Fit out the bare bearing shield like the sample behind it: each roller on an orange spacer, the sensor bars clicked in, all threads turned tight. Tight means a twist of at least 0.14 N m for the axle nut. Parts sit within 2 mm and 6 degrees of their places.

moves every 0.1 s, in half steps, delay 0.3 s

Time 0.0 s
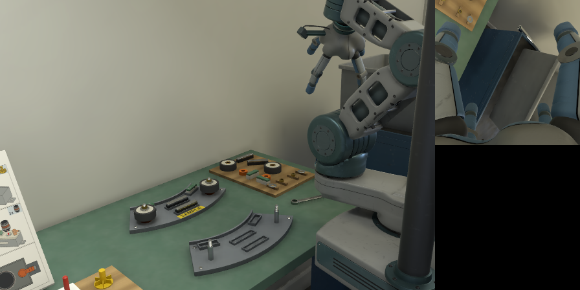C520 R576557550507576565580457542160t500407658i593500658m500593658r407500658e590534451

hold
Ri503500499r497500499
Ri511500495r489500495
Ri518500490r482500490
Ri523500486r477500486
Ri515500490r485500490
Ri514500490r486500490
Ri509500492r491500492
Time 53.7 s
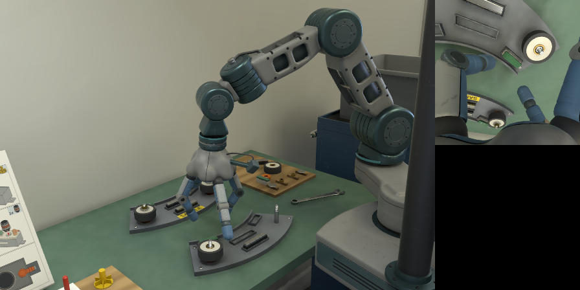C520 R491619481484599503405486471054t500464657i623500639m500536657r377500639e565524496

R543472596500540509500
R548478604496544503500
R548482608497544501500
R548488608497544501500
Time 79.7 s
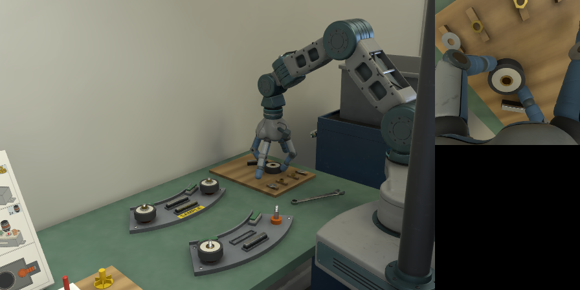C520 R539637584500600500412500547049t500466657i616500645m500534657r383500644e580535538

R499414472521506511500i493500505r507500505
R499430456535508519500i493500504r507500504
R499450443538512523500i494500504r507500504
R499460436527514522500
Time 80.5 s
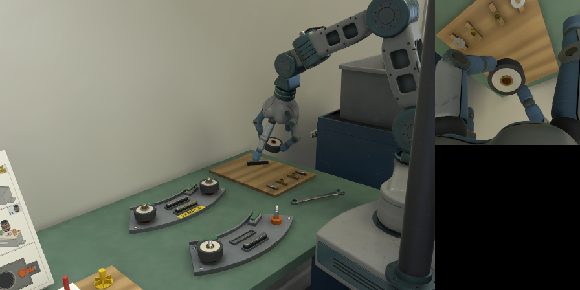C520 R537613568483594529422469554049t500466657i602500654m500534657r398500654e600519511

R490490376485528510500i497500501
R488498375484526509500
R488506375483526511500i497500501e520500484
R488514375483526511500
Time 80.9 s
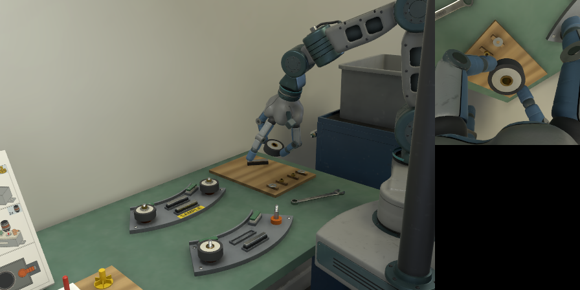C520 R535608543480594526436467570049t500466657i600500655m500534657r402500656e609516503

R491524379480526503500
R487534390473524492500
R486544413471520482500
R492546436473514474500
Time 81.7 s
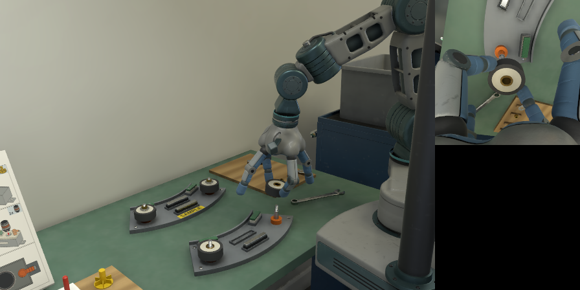C520 R531620502494600503462495592049t500466657i597500656m500534657r403500656e597518501

hold
hold
hold
R500500500
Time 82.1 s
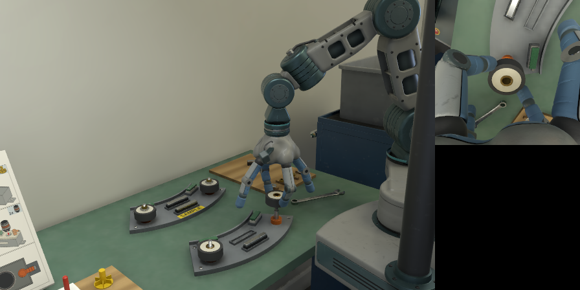C520 R531623501500600499463500593049t500466657i597500656m500534657r403500656e592519502

R500502500
R499504502503500499500
R499508502
R500510500
R500510500
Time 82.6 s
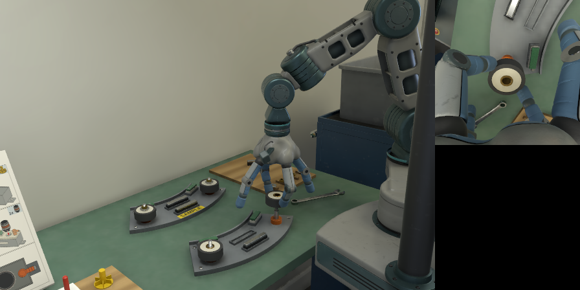C520 R531624502500600500463500593049t500466657i597500656m500534657r403500656e591519502

R500510500
R500510500
R500512500
R500512500
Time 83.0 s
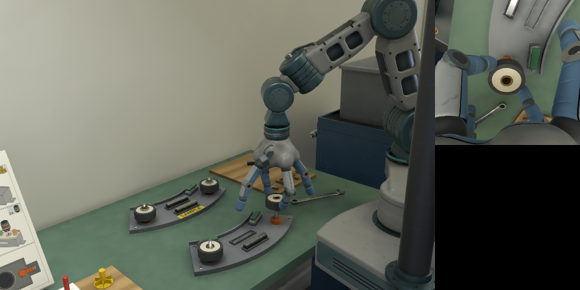C520 R531626502500600501463500593049t500466657i597500656m500534657r403500656e590519502

R500510500
R500510500
R500510500
R500510500
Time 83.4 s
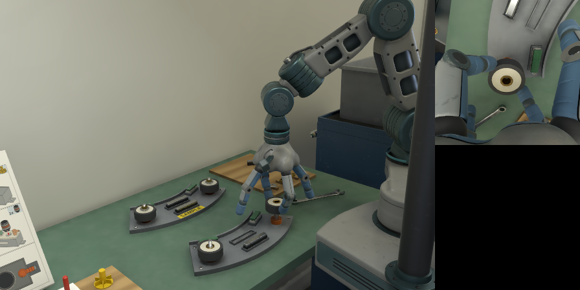C520 R531629502500600501463500593049t500466657i597500656m500534657r403500656e588520502

R500510500
R500512500
R500512500
R500510500
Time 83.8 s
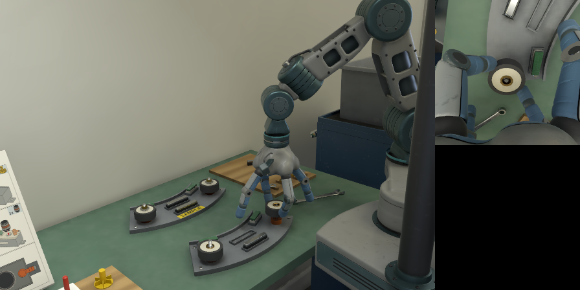C520 R531631502500600501463500593049t500466657i597500656m500534657r403500656e587520502

R500510500
R500510500
R500510500
hold
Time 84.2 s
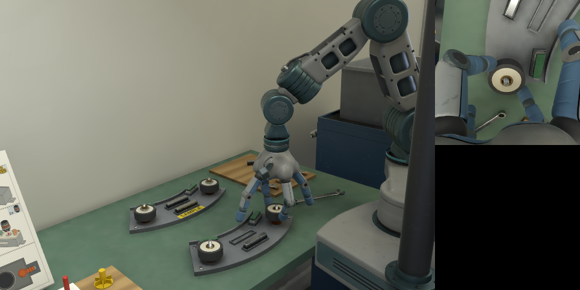C520 R531633502500600501463500593049t500466657i597500656m500534657r403500656e585521502

hold
R500500500
hold
hold
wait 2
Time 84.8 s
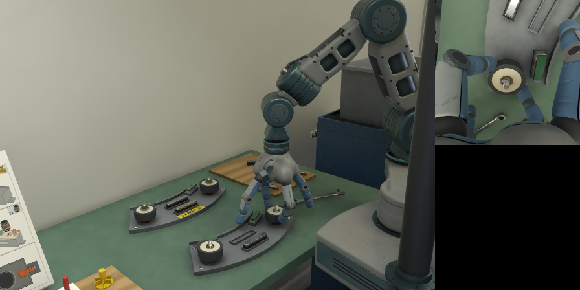C520 R531634502500600501463500593052t500465657i597500656m500536658r403500656e585521502

hold
Rt500508497m500487495
R500498500t500501500m500501500
Rt500498500m500502500
Rt500496500m500504500
Rt500492500i508500496m500507500r492500496
Rt500493500i514500492r486500492
Rt500496501i519500488m500504500r481500488
Rt500499500i517500489r483500489
R502490501t500493500i513500491m500507500r487500491
R502470501i509500493r491500493
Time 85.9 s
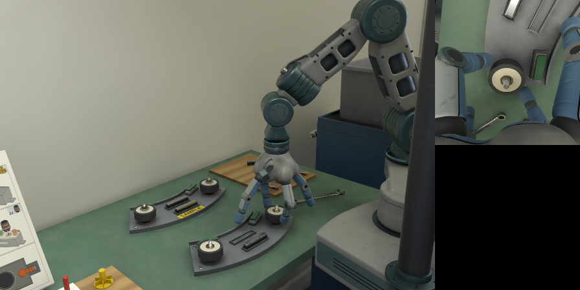C520 R531634502500600501463499593066t500458657i606500651m500542658r394500651e585521502

R500446509503496506500
R499426522509492516500r497500497
R502426538518486526500
R503442549523482529500i501500499
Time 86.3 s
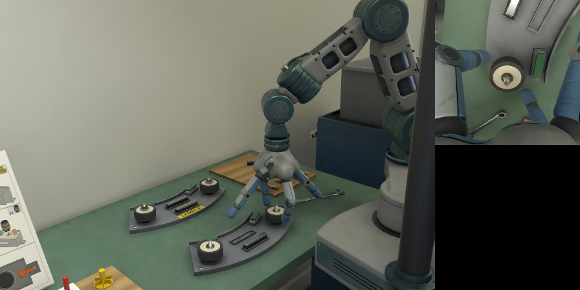C520 R531630502499600501462499593077t500451657i622500640m500548658r378500640e590519502

R498458570525476521500
R495464593525468509500
R493468613524462497500
R492474619521460491500
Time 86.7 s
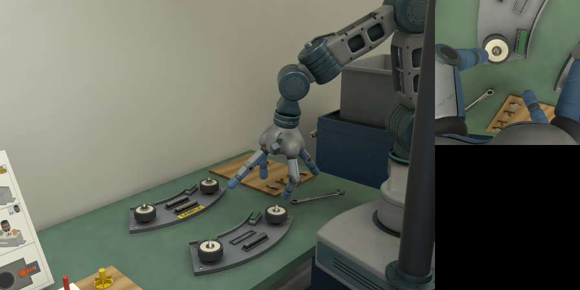C520 R531616511481597513454480586080t500450657i624500638m500549658r376500638e606516501

R492482623518458487500
R491488625519458485500
R493496626519458485500
R492502623517458486500
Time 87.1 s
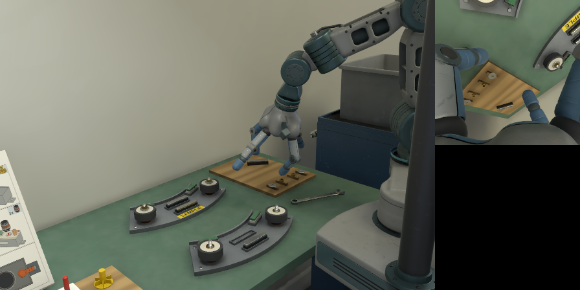C520 R529610535478595521431469566080t500450657i624500638m500549658r376500638e605516504

R492508623517458486500
R494514624517460486500
R493522621515460485500
R491528616511462483500
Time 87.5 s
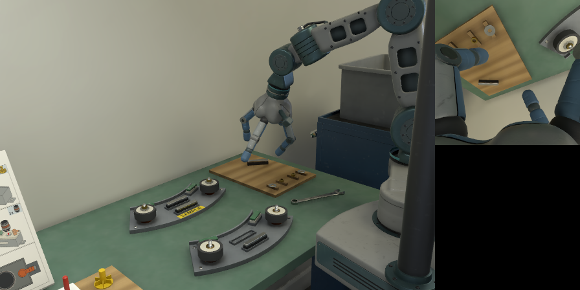C520 R528609561480594526412471537080t500450657i624500638m500549658r376500638e596519511

R489534603499466481500e445546575
R490536586481472476500
R494540570469476474500
R493546555465480476500
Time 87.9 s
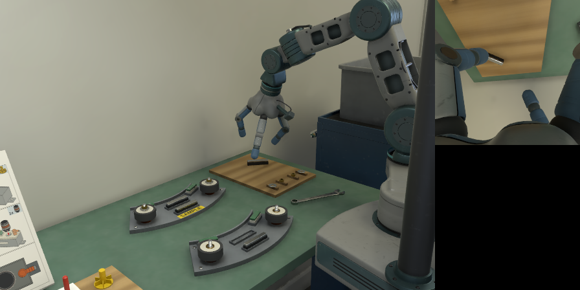C520 R527613587483594528402480508080t500450657i624500638m500549658r376500638e585526525

R495546538473488483500
R498540520484494491500
R499526506
R501510503498500499500
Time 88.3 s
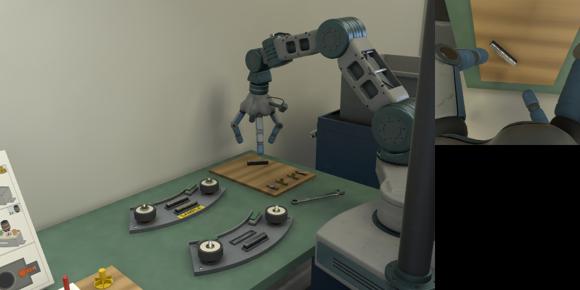C520 R526622600498600504400498494080t500450657i624500638m500549658r376500638e570540544

hold
R500500500
hold
R501502498
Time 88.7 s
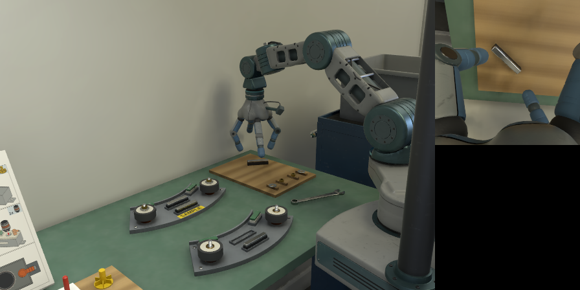C520 R526627601500600499400500492080t500450657i624500638m500549658r376500638e568543547

R506512494502500501500
R512526491
R512538491
R506544494
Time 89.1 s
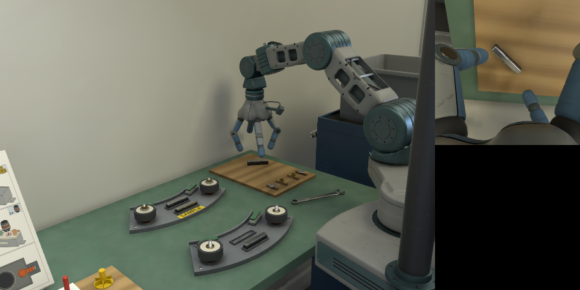C520 R526628601500600499400500492080t500450657i624500638m500549658r376500638e569543546

R501538498
R501526498
hold
R500502500
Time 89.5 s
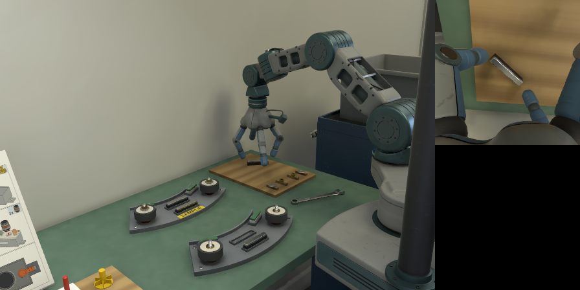C520 R528635599500600500400500492080t500450657i624500638m500549658r376500638e569544547

hold
hold
Rt500505500m500494500
R500500500
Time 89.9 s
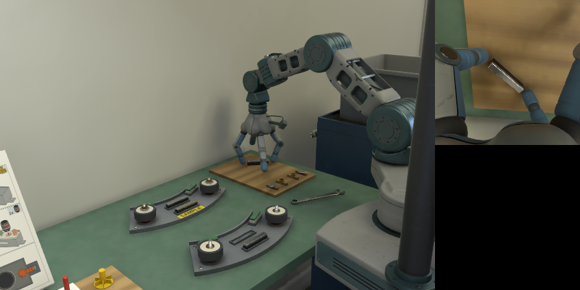C520 R528638599500600500400500492080t500450657i624500638m500549658r376500638e569545547

Rt500505500
Rt500505500m500494500
Rt500505500m500494500
Rt500501500m500498499
Rt500510497i497500503m500483494r502500502
Rt500521493i494500506m500467487r505500504
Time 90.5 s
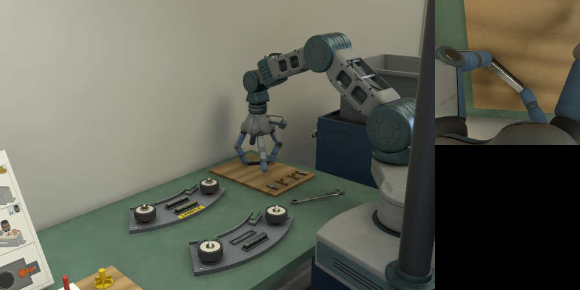C520 R528638599500600500400500492067t500457658i624500638m500543658r376500638e569545547

R500496500t500528488i493500506m500457479r507500506
R500478500t500527489i493500506m500458480r507500505
R499456497502500501500t500527489i493500505m500457479r507500505
R499428486507498504500i493500505r507500505
R496410470517496507500i493500505r507500505
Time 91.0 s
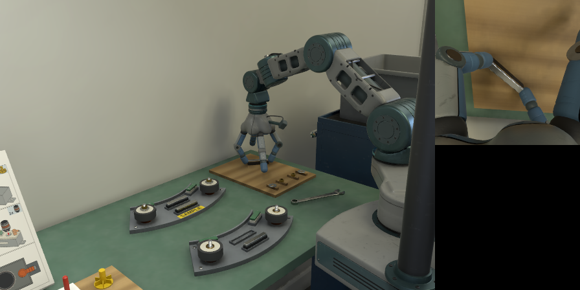C520 R528637599500600500400500492063t500459656i618500643m500541657r381500642e570544547

R491416441536492517500i493500505r507500504
R491436413547486526500i493500505r507500504e589420378
R490450392537482520500i495500503r506500504
R486460383518480510500i499500500
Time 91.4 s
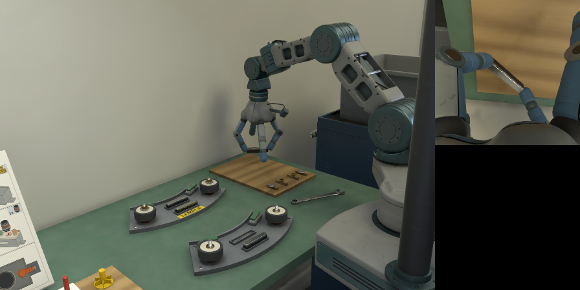C520 R527622596495599509401496490063t500459656i610500649m500541657r389500648e577531534

R478472381504480502500i502500499r504500503
R480478378496480498500t500526490i499500500r506500503
R482484374495478497500i497500502r507500503
R479490372495478497500i499500501
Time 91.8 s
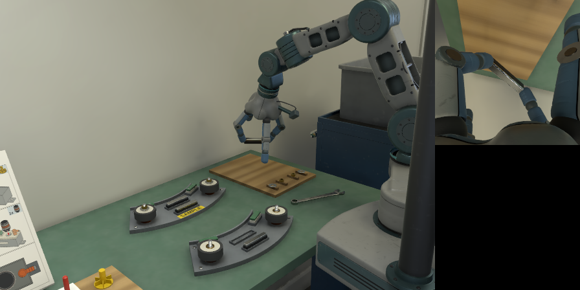C520 R523611574480593530404487475063t500459656i605500652m500541657r396500652e591521514

R476492373495478497500i498500501
R478496374495478497500i500500499r501500501
R480502373495478497500i502500499
R480504373494478499500i499500500
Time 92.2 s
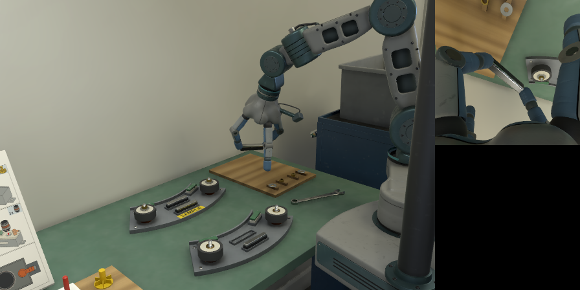C520 R519608547477594525409488461063t500459656i605500653m500541657r402500655e596518506

R479508375494478499500i497500502
R480512378494478499500i499500500
R479520379491478495500i498500501e472504485
R480524382490478490500
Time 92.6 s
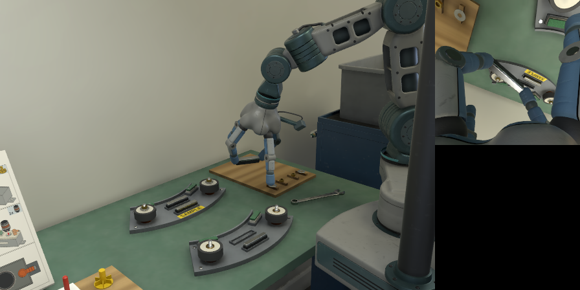C520 R515608520474595519416487448063t500459656i604500653m500541657r403500656e597517503

R483530397488480480500i497500501
R481538417486484472500
R486546447487490466500
R492550468489494466500i497500501
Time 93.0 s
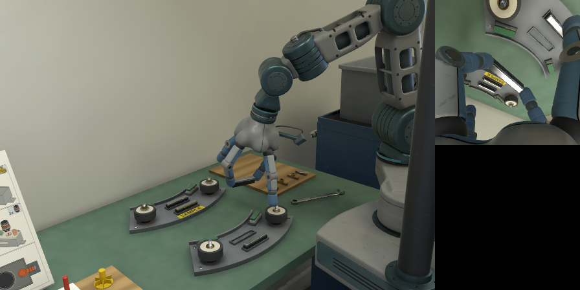C520 R511612495477597509424488436063t500459656i602500654m500541657r403500656e587518500

R496562486494498478500
R499570497
R500558500
R499540502
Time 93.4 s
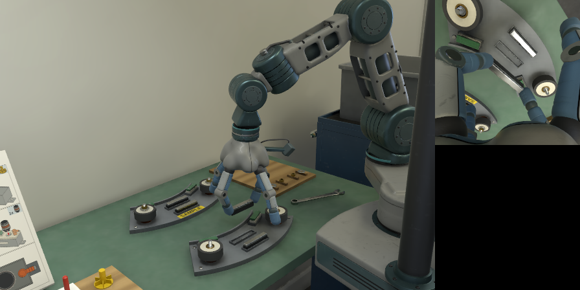C520 R509623484499600501427500432063t500459656i599500655m500541657r403500656e570523498

R499520502
R502506501
hold
hold
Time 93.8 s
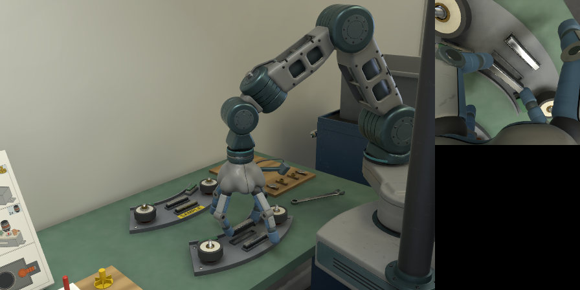C520 R509634484501600500427501432063t500459656i598500655m500541657r403500656e565525497

hold
R500500500
R500504500
R500506500
R500508500
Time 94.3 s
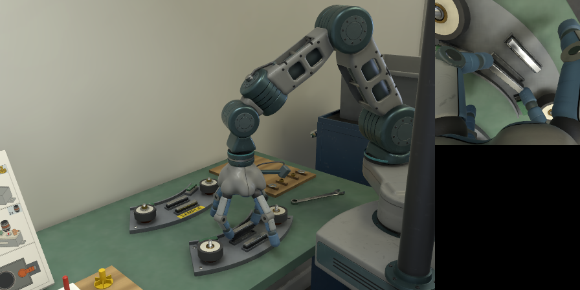C520 R509634484500600500427500432063t500459656i598500655m500541657r403500656e565525497

R500508500
R500508500
R502508501
R502510501
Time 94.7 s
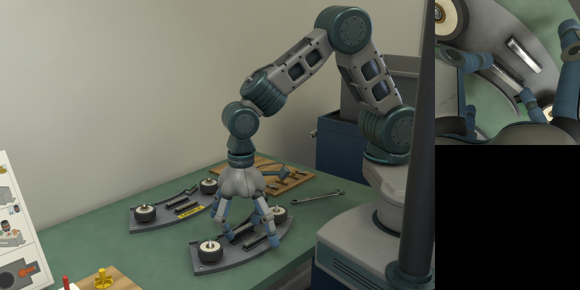C520 R509635484500600500427500432063t500459656i598500655m500541657r403500656e564526497

hold
R500508500500500500500
hold
hold
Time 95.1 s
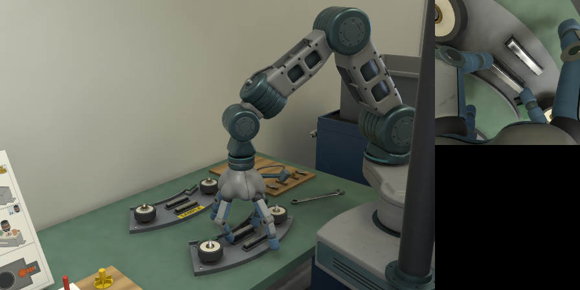C520 R509636484500600500427500432063t500459656i598500655m500541657r403500656e564526497

hold
R502504501t500514496m500477492
R502502501t500501500m500501500
Rt500498500m500502500
Rt500497500m500503500
hold
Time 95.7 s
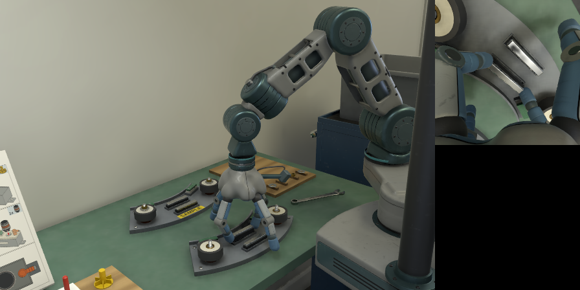C520 R509637484499600499427499432065t500458656i598500655m500541657r403500656e564526497

hold
R500498500
Ri509500496m500502500r491500495
R500496500i517500490r485500491
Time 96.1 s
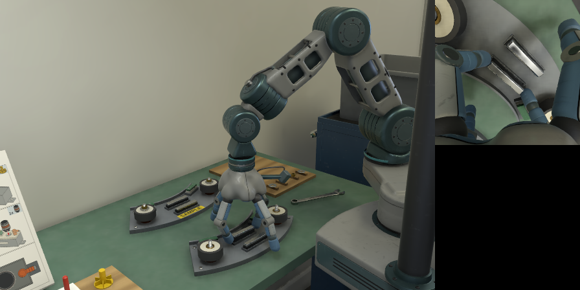C520 R509637484500600500427500432070t500455656i598500655m500544657r403500656e564526497

R500490500t500499501i518500489r485500491
R500482500i515500489m500502501r486500491
R502480501t500499501i511500492r490500493
R501484503i508500494r491500493
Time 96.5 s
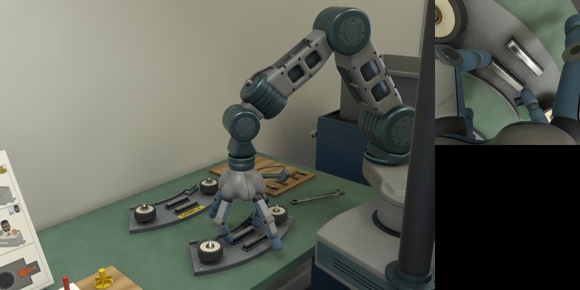C520 R509636484500600500427500432072t500454657i611500648m500546657r391500649e564526497

R501492503i505500496r492500494
hold
Ri501500499
Ri501500499r499500499
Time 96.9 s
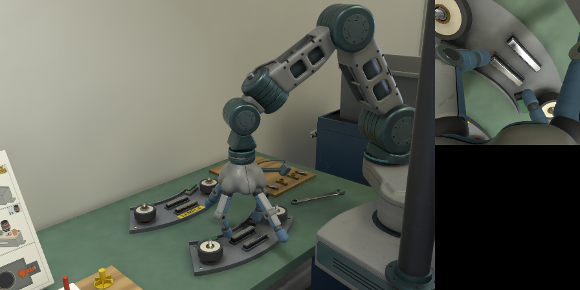C520 R509633484500600500427500432075t500453658i623500639m500547658r379500641e566524497

Rt500506500m500493500
Rt500512500m500487500
Rt500512500m500487500
Rt500512500m500487500
Rt500504499m500493498
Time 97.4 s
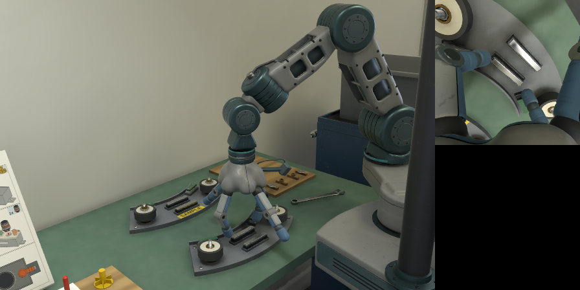C520 R509633484500600500427500432064t500459658i624500638m500542658r376500638e566524497

Rt500513495i497500502m500480492r503500502
Rt500504499i500500499m500493498r501500500
Rt500512496i497500502m500483493r503500502
Rt500496503i502500498m500507504r498500498
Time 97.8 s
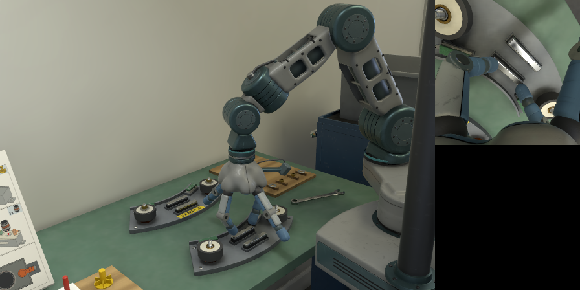C520 R509633484500600500427500432038t500471656i623500639m500528656r377500639e566524497

Rt500503499i500500501m500495499r500500501
Rt500494503i501500500m500511505r499500499
R500504500i501500499m500507503r499500499
R500508500
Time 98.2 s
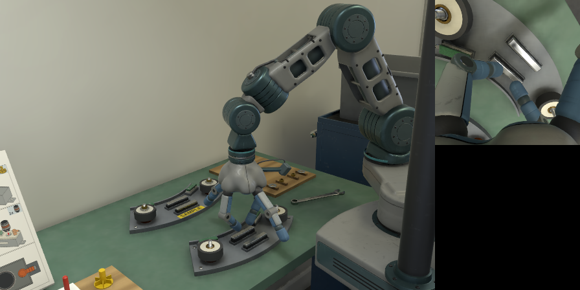C520 R509633484500600500427500432027t500475656i623500639m500521655r377500639e566524497

R500510500
R500508500t500499500
R500508500
R500512500
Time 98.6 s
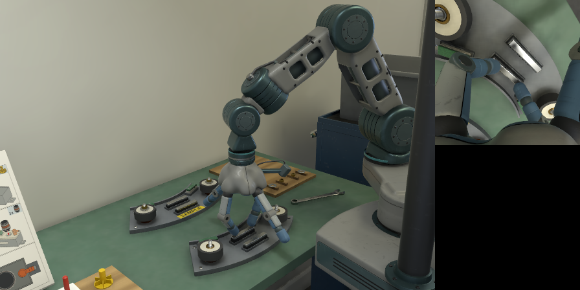C520 R509634484500600500427500432036t500472657i624500638m500527657r376500638e565525497

R500516500m500502500
R502518501
R500518500
Rt500501500m500498500
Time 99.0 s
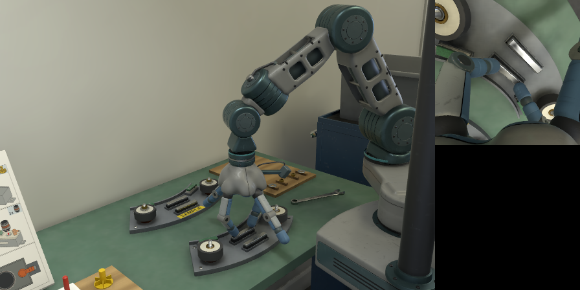C520 R509634484500600500427500432036t500472657i624500638m500527657r376500638e565525497

Rt500505498i497500502m500490497r503500502
Rt500511496i494500505m500482493r506500505
Rt500516493i493500506m500475488r507500506
R499504497t500512496i496500503m500484492r504500503
